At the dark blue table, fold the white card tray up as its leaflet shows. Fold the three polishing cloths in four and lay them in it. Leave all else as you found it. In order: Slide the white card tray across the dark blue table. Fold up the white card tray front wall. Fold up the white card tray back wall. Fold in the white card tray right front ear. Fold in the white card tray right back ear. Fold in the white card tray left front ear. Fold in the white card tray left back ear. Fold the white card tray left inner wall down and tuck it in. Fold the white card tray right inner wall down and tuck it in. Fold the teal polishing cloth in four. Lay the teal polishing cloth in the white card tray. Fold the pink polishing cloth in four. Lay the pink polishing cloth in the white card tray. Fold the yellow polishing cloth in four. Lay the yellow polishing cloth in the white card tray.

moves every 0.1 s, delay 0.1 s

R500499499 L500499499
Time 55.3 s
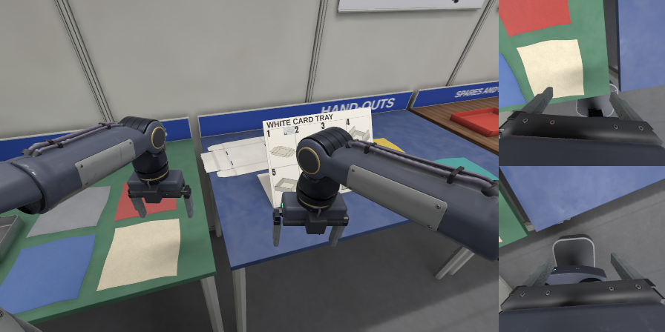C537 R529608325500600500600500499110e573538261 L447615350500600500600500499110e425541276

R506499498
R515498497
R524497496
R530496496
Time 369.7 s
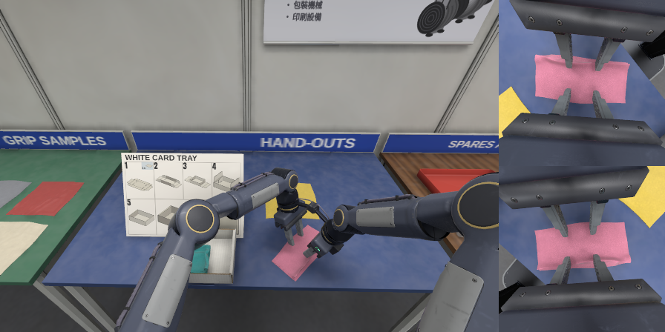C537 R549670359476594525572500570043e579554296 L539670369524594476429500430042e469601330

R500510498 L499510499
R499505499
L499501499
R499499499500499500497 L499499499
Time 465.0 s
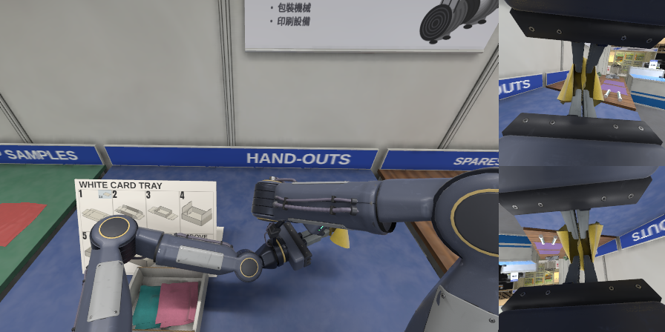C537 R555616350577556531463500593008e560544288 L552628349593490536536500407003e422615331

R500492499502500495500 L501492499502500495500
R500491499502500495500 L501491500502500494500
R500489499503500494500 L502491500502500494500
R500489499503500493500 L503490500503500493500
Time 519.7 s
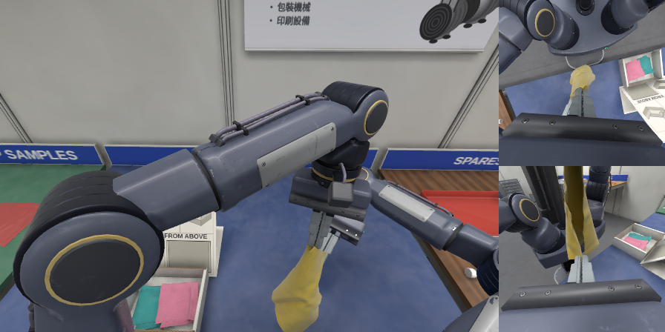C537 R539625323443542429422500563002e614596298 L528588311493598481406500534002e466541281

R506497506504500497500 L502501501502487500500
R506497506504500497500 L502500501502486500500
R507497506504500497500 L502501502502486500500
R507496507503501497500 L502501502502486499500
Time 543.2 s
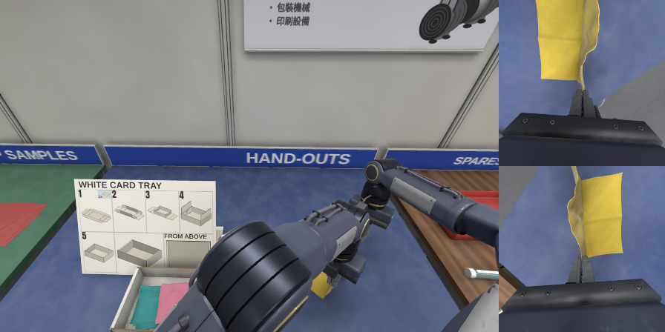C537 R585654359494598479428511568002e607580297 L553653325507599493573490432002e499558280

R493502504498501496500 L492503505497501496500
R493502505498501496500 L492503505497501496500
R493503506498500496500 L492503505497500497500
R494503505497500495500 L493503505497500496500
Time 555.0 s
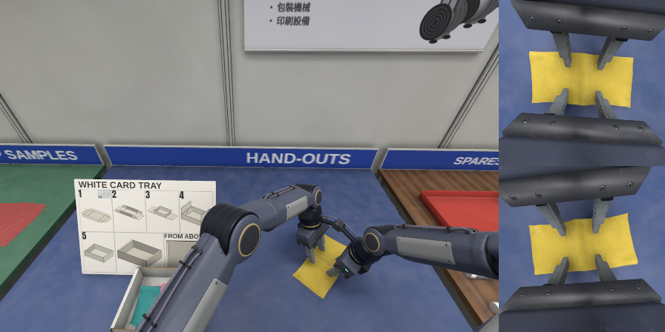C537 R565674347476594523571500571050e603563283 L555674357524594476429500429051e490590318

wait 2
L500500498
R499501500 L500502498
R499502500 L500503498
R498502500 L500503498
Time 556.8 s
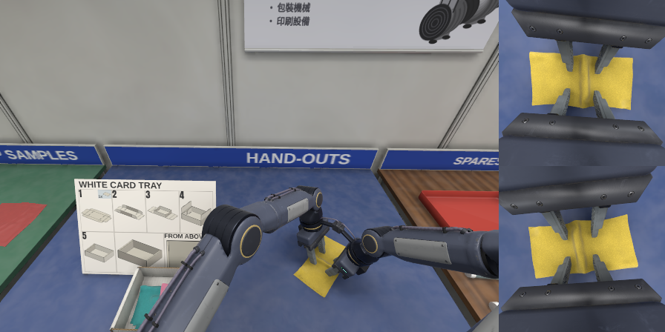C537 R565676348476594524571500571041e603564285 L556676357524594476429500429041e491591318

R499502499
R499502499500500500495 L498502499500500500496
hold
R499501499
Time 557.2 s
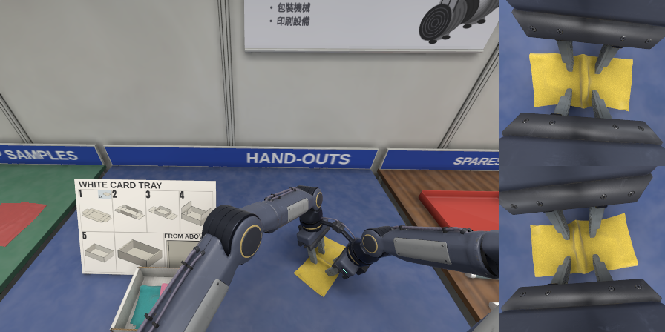C537 R565676348476594524571500571041e603564285 L556676357525594476429500429037e491591318

L499503499
hold
R499502499
R499502499500500500496 L499502499500500500495
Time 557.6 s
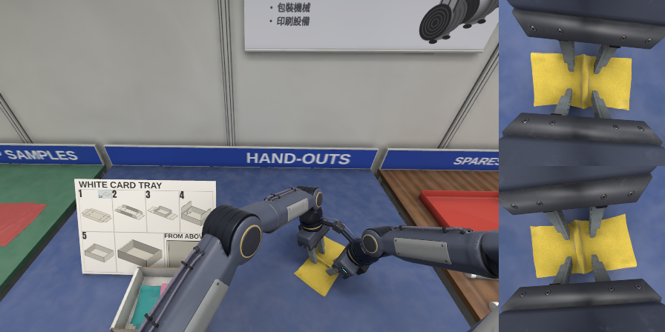C537 R565676348476594524571500571037e603564285 L556676357525594476429500429037e491591319

hold
hold
L499503499
R499501499500499499495 L498503499500500500496
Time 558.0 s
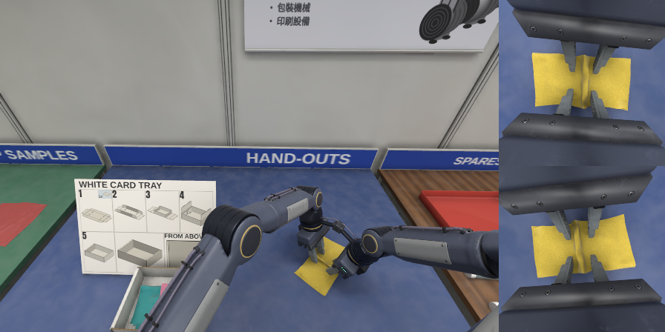C537 R565676348476594524571500570033e603564285 L556676357525594476430500429032e491591319

hold
R499502499499500500494 L498503498500500500494
hold
R499502499500500500496 L499503499500500501495
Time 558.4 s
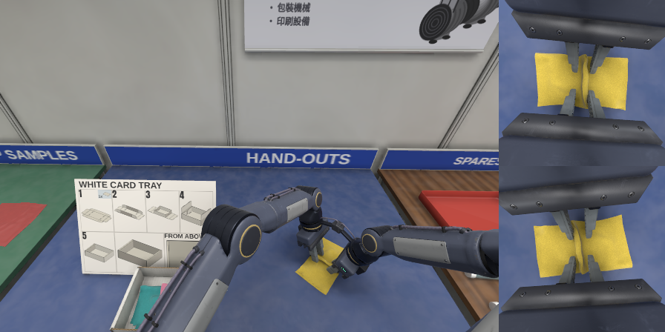C537 R565676348476594523571500571022e603564285 L556676357525594476430501429023e491591319

hold
R499502498500500500493 L499502499501500500494
hold
R499502498500500500494 L498503499500500500494
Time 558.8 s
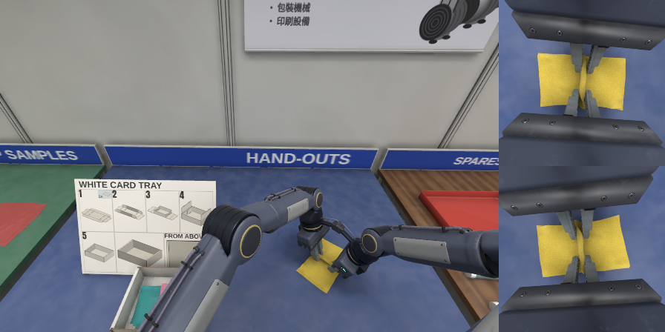C537 R565676348476594524571500571012e603564285 L556676357525594477430501429013e491591318

R499502498500500500494 L499503499500500500494
L499503499
hold
hold
R499502498499500500490 L499502499
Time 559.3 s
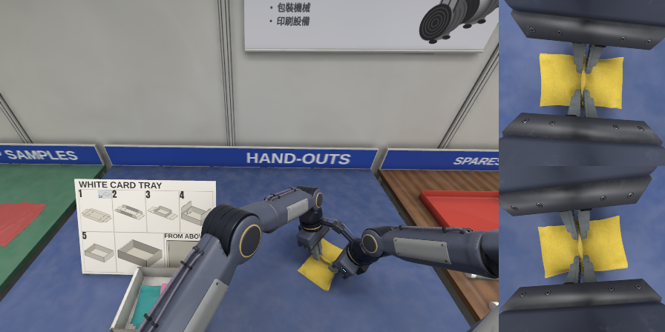C537 R565676348476594524571500571006e603564285 L556676357525594476430501429005e491591318

hold
hold
hold
L499503499
hold
hold
hold
hold
hold
L498502499
hold
L499503499
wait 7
L499502499
hold
hold
L499503499
hold
hold
hold
R499503499
hold
R499502498 L499502499
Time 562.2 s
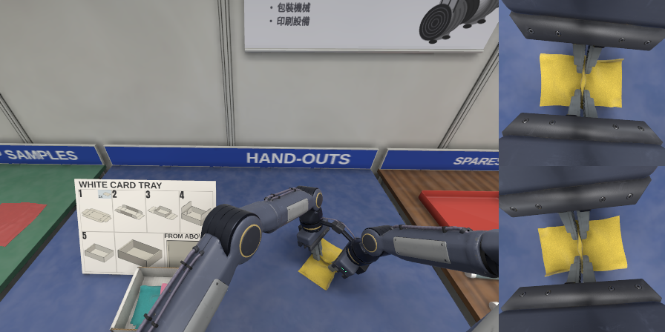C537 R565676348476594524571500571004e603564285 L556676357525594477430501429005e491591318

hold
L499503499
hold
hold
hold
L499502499
hold
hold
L499503499
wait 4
L499502499
hold
hold
L499503499
hold
hold
L499502499499501501500
R499501498501500500500 L499501499
R499499498 L499499499
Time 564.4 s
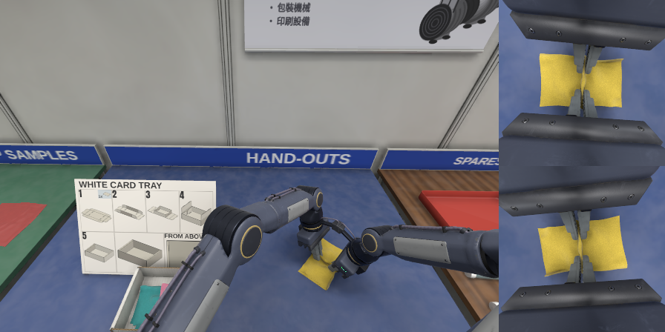C537 R565676348476594524571500571004e603564285 L556676356524594475429500430005e491591318

R499497498 L499497499
R499495498 L499495500
R499493499 L498493500
R500492499 L498491499
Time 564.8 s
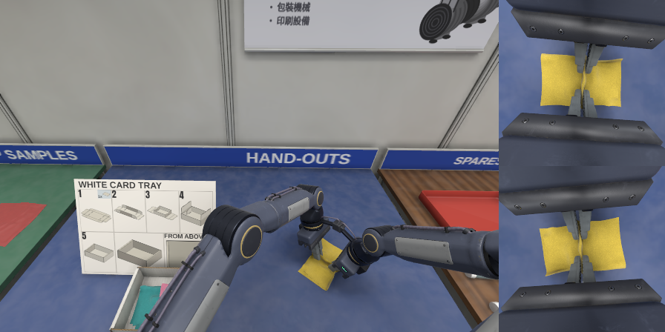C537 R565674347476594524571500571004e602563284 L556674356524594475429499430005e491591318

R500491499 L499490499
R499491499 L499491499
R499491499 L499491500
R499492499 L499492500
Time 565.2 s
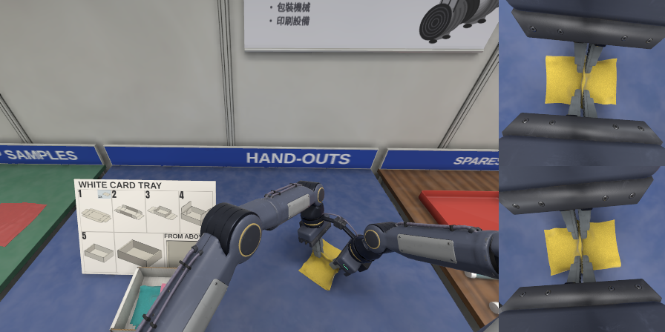C537 R565671347476594524571500571004e602561282 L556671356524594475429499430005e490589318

R499492499 L499492499
R499493499 L499493499
R500494499 L499494499
R500496499 L499496499
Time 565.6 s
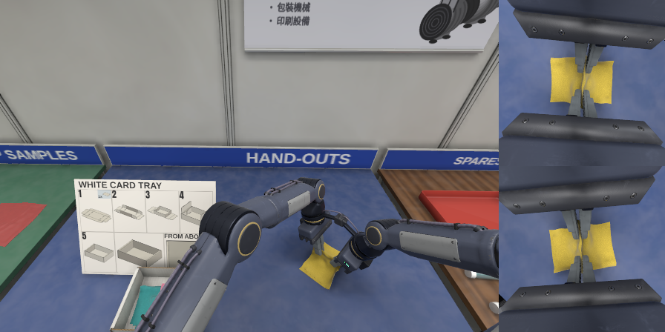C537 R565668347476594524571500571004e601560280 L556668356524594475429500430005e490588317

hold
R499498499
hold
hold
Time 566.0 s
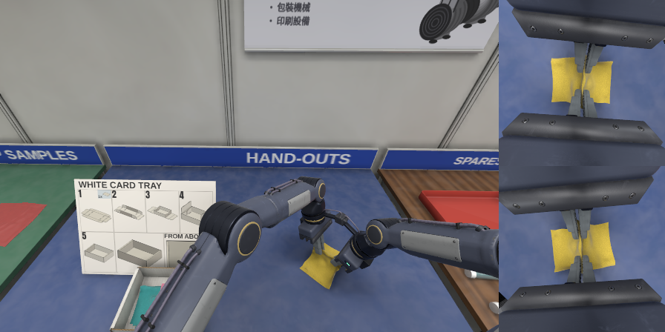C537 R565667347476594524571500571004e601559279 L556667356524594475429499430005e490587317

hold
R499495499 L498494499
R499491500499500499500 L498490499
R499489500 L499488499
R499490499 L499490500
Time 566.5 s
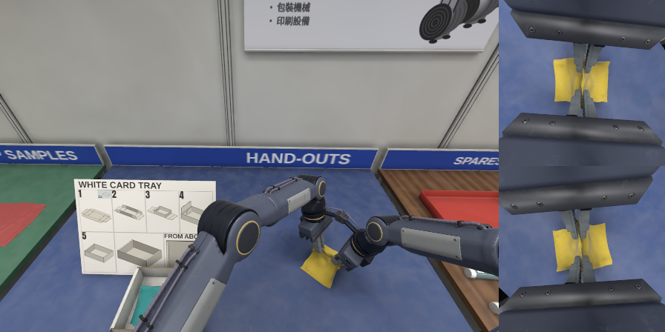C537 R565665348476594524571500571004e601558278 L556665356524594475429499430004e490586317

R500489499 L499489500
R499489499 L499489499
R499488499 L499488499
R499487499 L499487499
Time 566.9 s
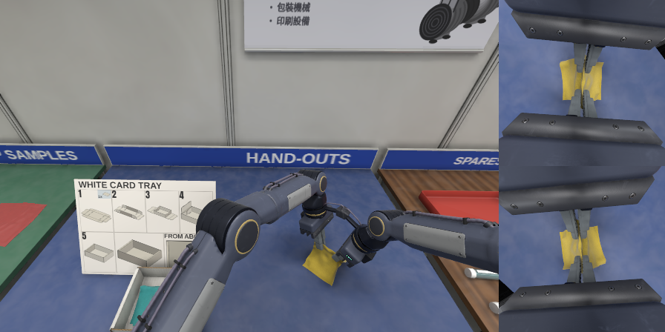C537 R565660348476594524571500571004e600556276 L556660356524594475429499430005e489585316

R499487499 L499486498
R498486499 L498486498500499499500
R498486499500499500500 L497486498
R496486498500498500500 L495486498500498500500
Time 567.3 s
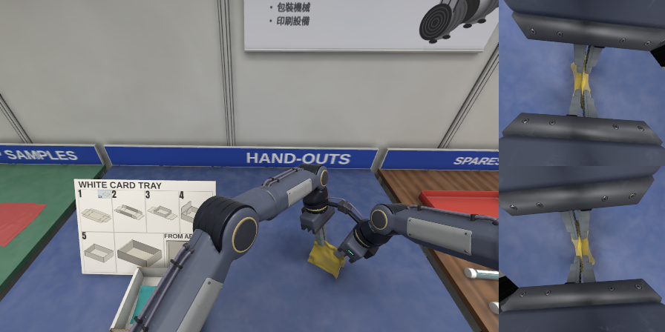C537 R564655348476594524571500571004e598554273 L555655356525594476430500429004e488582315

R495487497500497500500 L494487496500498500500
R493487496500497500500 L492487495500497500500
R491488495500496500500 L490488494500496500500
R489488495500495500500 L488488493500495500500
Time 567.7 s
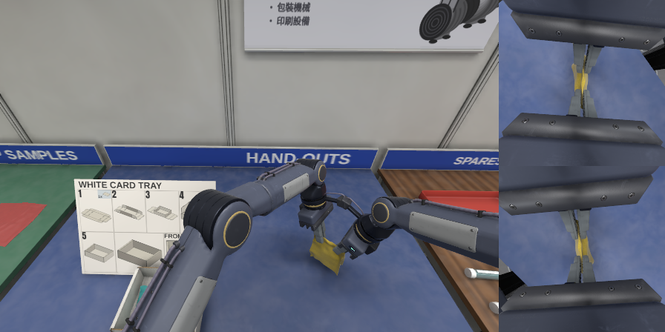C537 R562650347475594523568500574004e597552271 L553649355525594476432500426004e485577314

R489488494500494500500 L487488493500494500500
R488488494500494500500 L486488493500494500500
R488488494500494500500 L486488492500494500500
R487488494500494501500 L485488492500494501500
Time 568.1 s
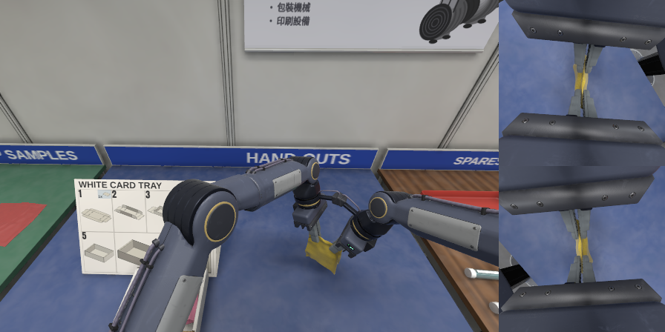C537 R558645345474594520561500579004e595550268 L548645352527594479439500421004e480568311

R486489494500494500500 L484489492500494501500
R486491494500494500500 L484491491500495500500
R484493493500494500500 L483493491500495500500
R483496492500494500500 L482495491500494500500
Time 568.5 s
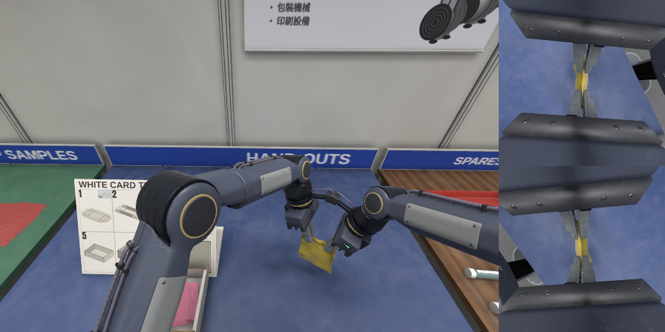C537 R552641343472594518554500584004e593549267 L542641349529594481446500416004e474561307

R482497492500494500500 L480497490500494500500
R481497492500494500500 L480497490500495500500e487486488
R481497492500495500500 L480497490500495500500
R482497492500495500500 L481497490500495500500
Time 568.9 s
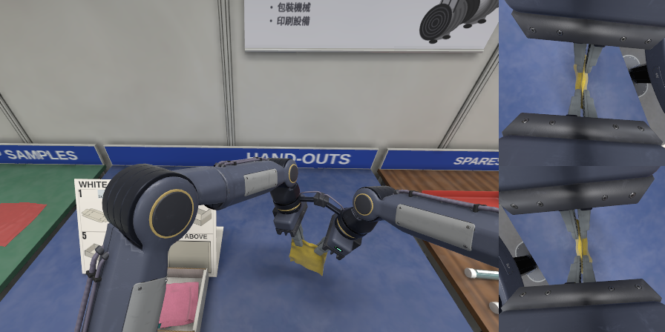C537 R544640340470594515546500589004e592548268 L534639345530594484453500412004e467554302

R482497492500494500500e502502505 L480497490500494500500
R481497492500494500500 L480497490500494500500
R481497492500494500500 L480497490500494500500
R481497492500494500500 L480497490500495501500
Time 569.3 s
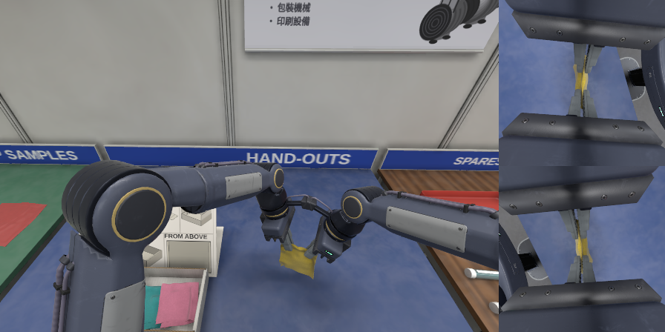C537 R537639337469594513539500592004e592548269 L525639342532594487461500408004e461549297

R481498492500494500500 L480497490500495501500
R482498493500495500500 L481497490500495500500
R482497493500495500500 L481497491500495500500
R482497492500494501500 L481498491500495500500
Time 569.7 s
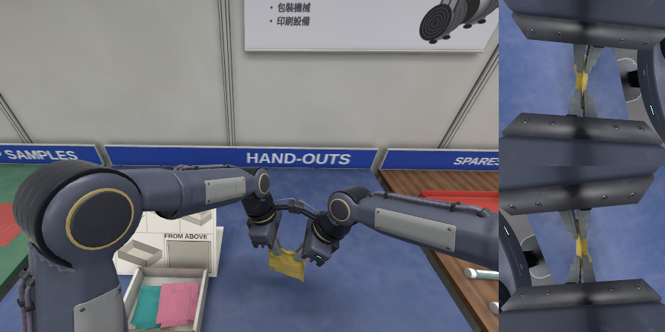C537 R529638334468594510532500595004e591549272 L517638338532594489468500405004e455545292

R482497492500494501500 L481498490500495500500
R482497493500495500500 L482497490500494500500
R483498493500495500500 L482497491500495500500
R484498493500495500500 L483498492500495500500
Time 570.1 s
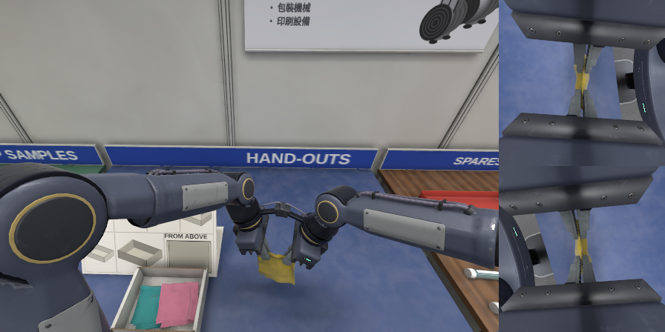C537 R522637331467594508524500597004e591549275 L510637334533594492476500403004e449542287

R484498493500495500500 L484498492500495500500
R485497493500495500500 L484497491500496501500
R486497494500496500500 L485497492500496501500
R486498494500496500500 L485498492500496500500
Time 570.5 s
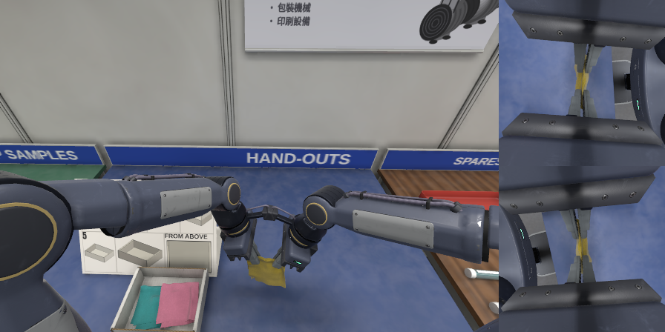C537 R515636329467594505517500599004e589550278 L503636331533594494483500402004e443540282

R486498494500496500500 L485498492500496500500
R486498494500496500500 L486498492500496500500
R487498494500496500500 L488498493500496500500
R488498495500496500500 L488498493500496500500
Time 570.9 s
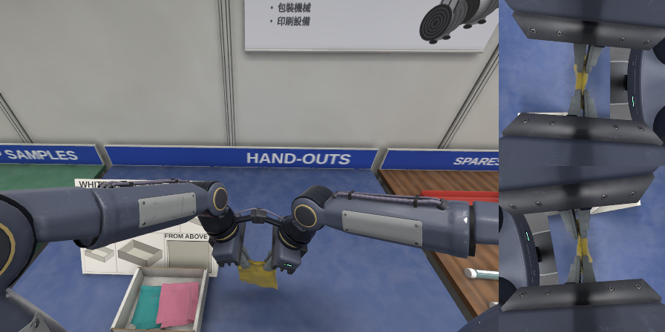C537 R509636327467594503511501599004e588550282 L497635328534594496489500401004e439538277

R488498495500496500500 L488498493500497500500
R489498495500496500500 L489499494500497500500
R491498495500497500500 L490498495500497500500
R491499496500497501500 L490498494500497500500
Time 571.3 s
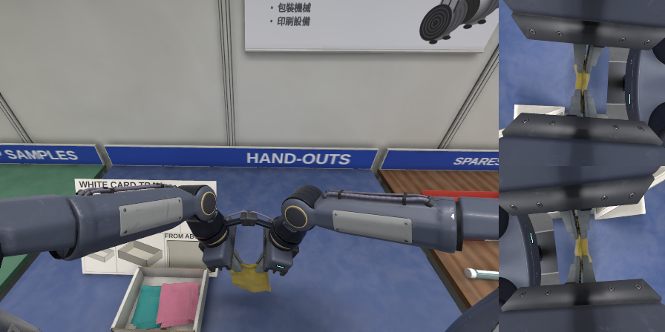C537 R505635325467594501506501600004e586551285 L492635326534594498494500400004e435538273

R491499496500497500500e499504508 L491498494500497500500
R492498496500498500500e498503507 L492499495
R493498496500498500500e498501505 L493499496500498501500
R494499497e498501505 L494499497
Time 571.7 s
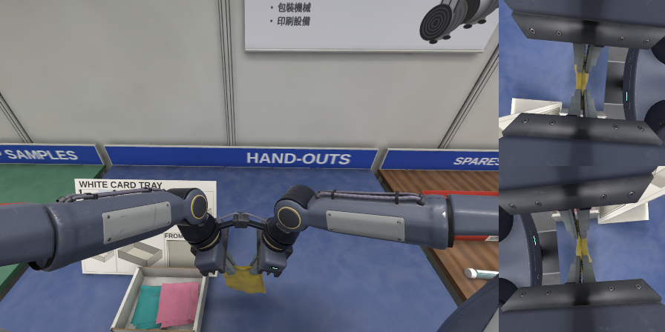C537 R501635324466594500502501600004e585552288 L489634324534594499497500400004e432537269

R496499498501499500500 L496499498500499500500
hold
hold
hold
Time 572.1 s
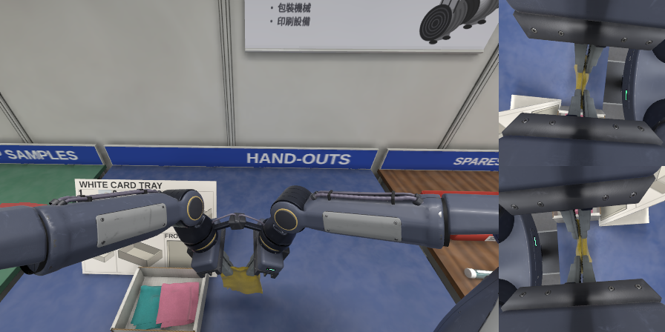C537 R500635323466594500501500600004e584552289 L487634324534594500499500400004e431537268

hold
hold
R501500499 L501500499
hold
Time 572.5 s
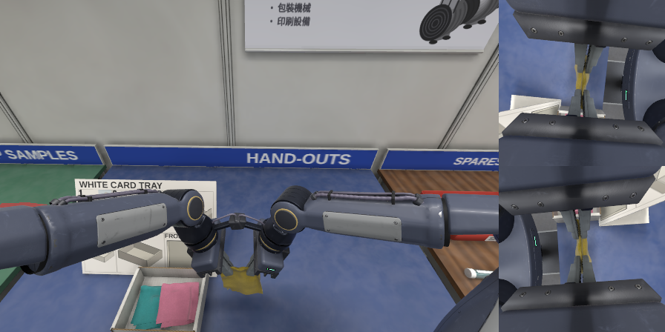C537 R500635323466594500501500600004e584552289 L487634324534594499499500400004e431537268

hold
L500499499
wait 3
B499501500
B491506500
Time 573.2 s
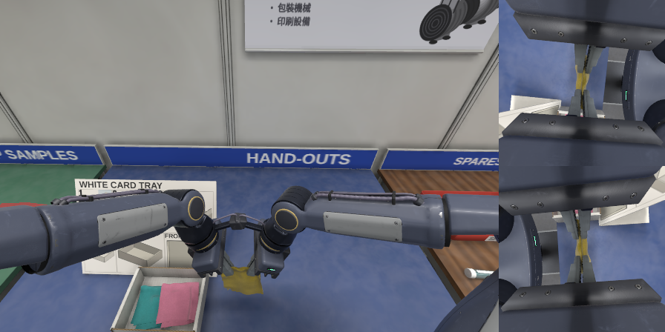C537 R500635323466594500501500600004e584552289 L488634324534594499499500400004e431537268

B478513500
B466520499
B457526499
B453529500
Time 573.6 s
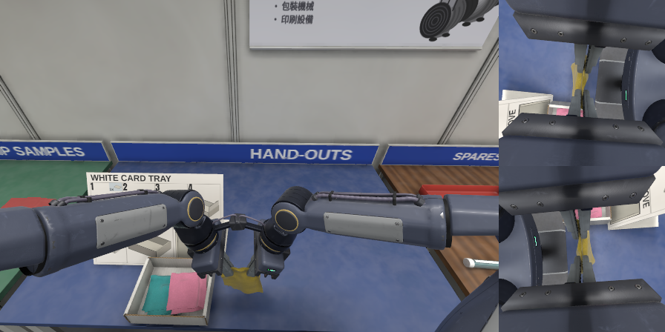C537 R500635323466594500501500600004e585552290 L487634323534594500499500400004e432537270

B452529500
B456527500
B465521500
B477514500
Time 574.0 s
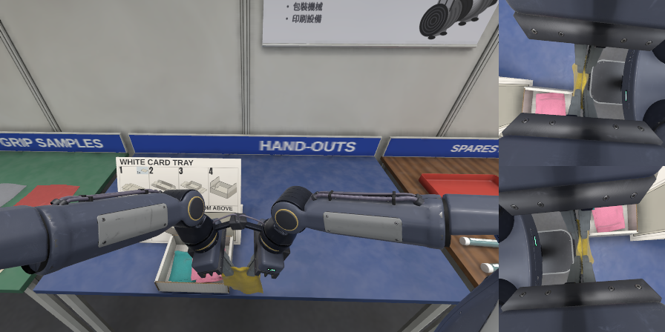C537 R500634324467594501501500600004e586552291 L488634324534594500499500400004e433537271

B489507500
hold
hold
hold
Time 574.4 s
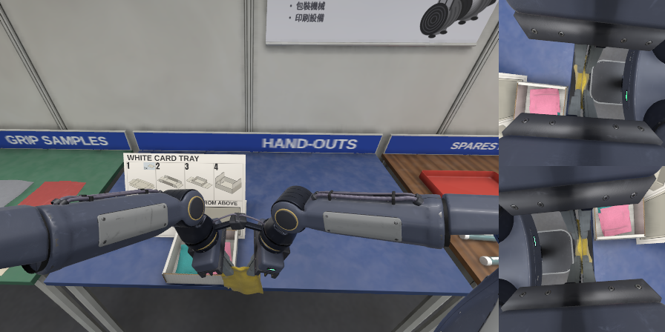C537 R500635323466594500501500600004e584552289 L488634324534594500499500400004e431537268

hold
hold
hold
hold
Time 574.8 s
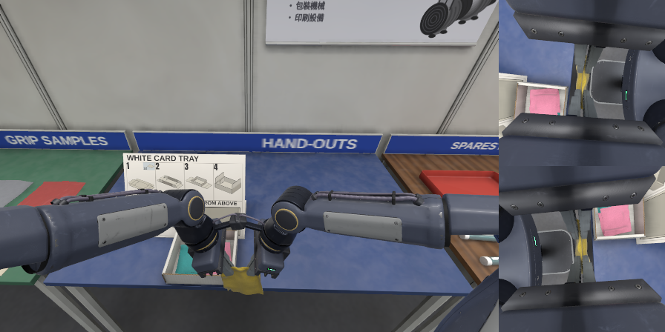C537 R500635323466594500501500600004e584552289 L488634324534594500499500400004e431537268

hold
hold
hold
hold
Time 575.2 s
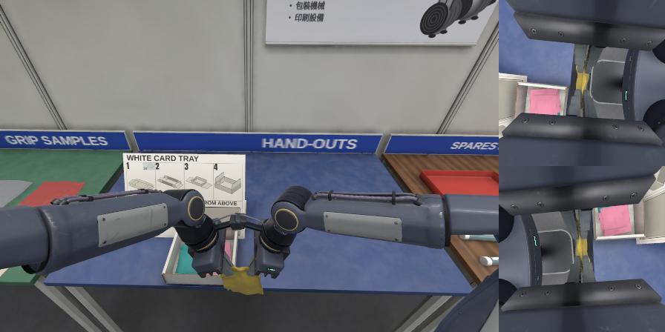C537 R500635323466594500501500600004e584552289 L488634324534594499499500400004e431537268

hold
hold
hold
hold
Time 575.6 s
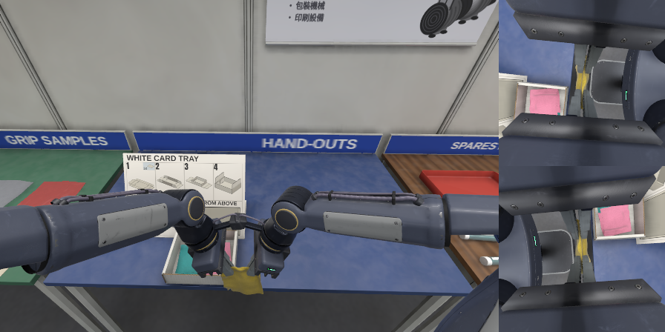C537 R500635323466594500501500600004e584552289 L488634324534594500499500400004e431537268

R498500499 L498501498
R496500499 L496502498
R493501498499499501500 L493502498499500500500
R491502498498499501500 L491502497498500500500
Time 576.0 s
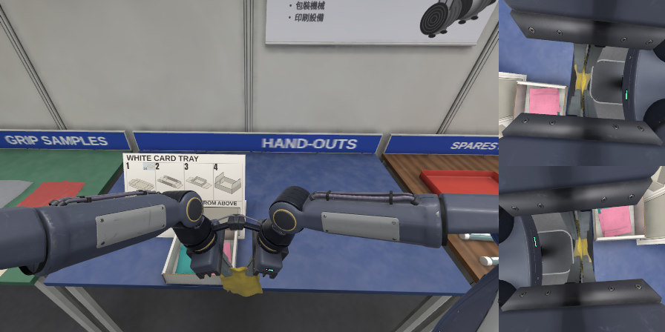C537 R499635323466594500501500600004e584552289 L486635323534594499499500400004e431537268

R489503497497500500500 L489503497497500500500
R487503496497500500500 L487503497497500500500
R484504496497500500500 L484504496497500500500
R483505496496500500500 L482505496496500500500
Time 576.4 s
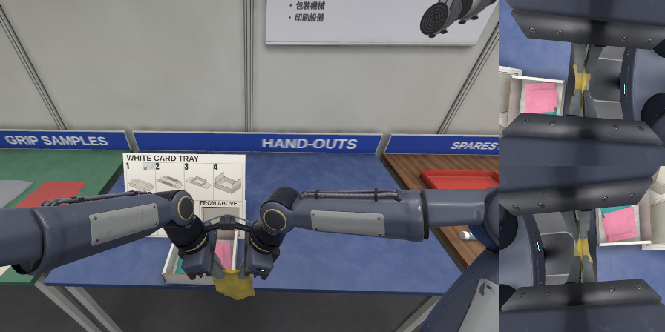C537 R494636322466594496500505600004e581554294 L481636322534594495499495400004e430538268

R482505496496500500500 L482505496496499500500
R482505496496500500500 L482505496496500500500
R482505496497500500500 L482505496496500500500
R482505496496500500500 L482505496496500500500
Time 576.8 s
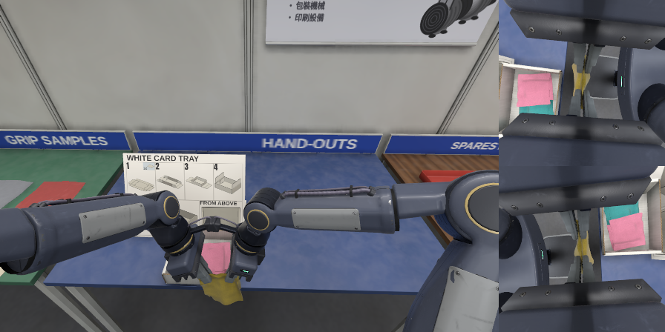C537 R486639321466594490501511599004e576557301 L473639321534593490499489401004e428538268

R482505496496500500500 L482506497496500500500
R483506497496500500500 L483506497495500501500
R483506499495500501500 L484506499495500501500
R484506500493500501500 L484506500494500500500
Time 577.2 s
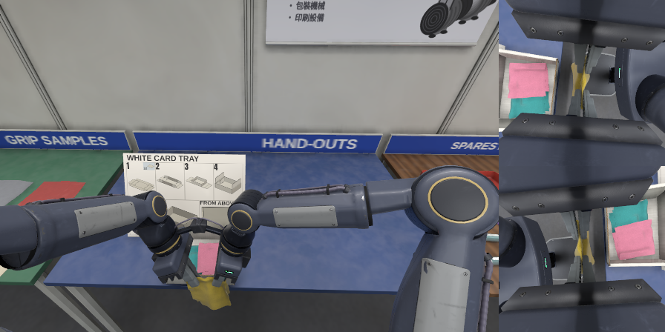C537 R478642320466593484501517599004e569560307 L466642320534593483499482402004e428539270

R485506500493500500500 L484506500494500500500
R486506501494500500500 L485506501494500500500
R488506502495500500500 L488506502494500500500
R491506505495500500500 L491506505495500500500
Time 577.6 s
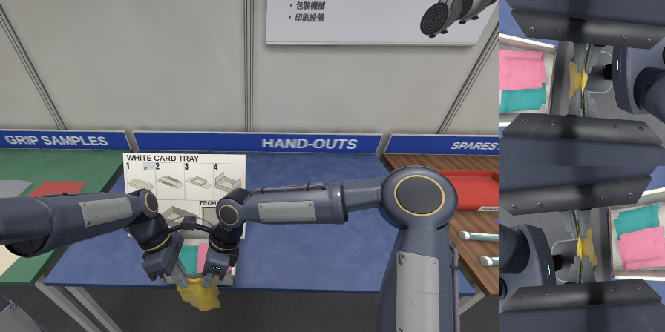C537 R472645321466591475501526596004e564565314 L459645321534591475499474404004e428540276

R494506508496500500500 L495506508496500500500
R497506511497500501500 L498507511497500501500
R500506512497500500500 L499507512498500501500
R500506512497500500500 L500506512498500500500
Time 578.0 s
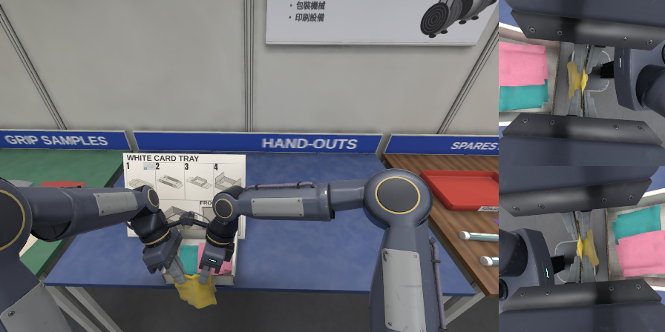C537 R469647325465589470501532595004e561571319 L457648325534589470499468405004e430543283

R500506511498500500500 L500506511497500500500
R500506511498500500500 L500506511497500500500
R500506511498500500500 L500506511
R500506511498500500500 L500506511499500500500
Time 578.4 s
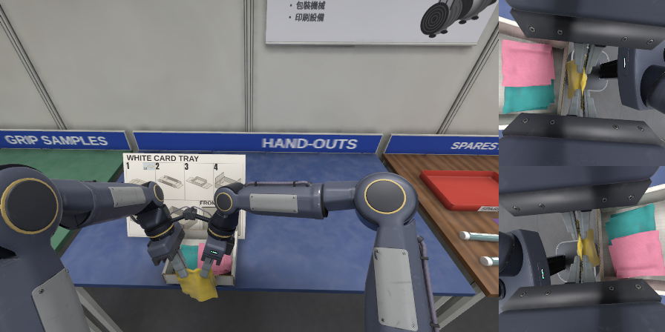C537 R469650330466588467501536593004e559575322 L457650330534588466499464407004e431546291

R500506510e498513507 L500506510499500500500
R500507510499500500500 L500506510499500500500e506508515
R500507510 L500507510e506508514
R501507510 L501507510
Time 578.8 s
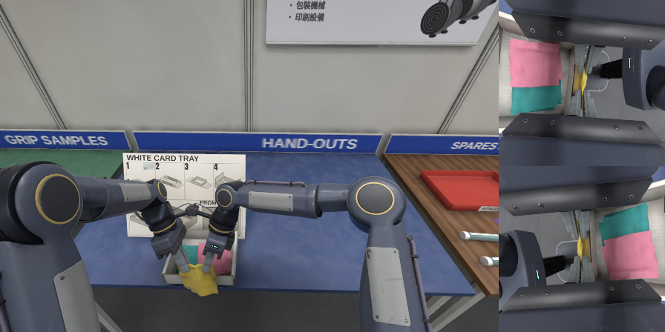C537 R469654335466587465501538593004e558580325 L457654335534587465499463407004e433549297

R501507510 L500507510
R501507510 L500507510
R500507510 L500507509
R500507509 L501507509
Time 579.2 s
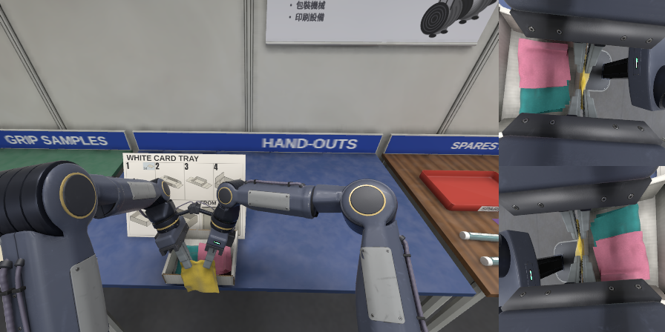C537 R469657340466587465501537593004e557583326 L457657340534587465499463407004e434552302

R500507509 L501507509
R501507509 L500508509
R501508508 L500508509
R501508508 L501507509
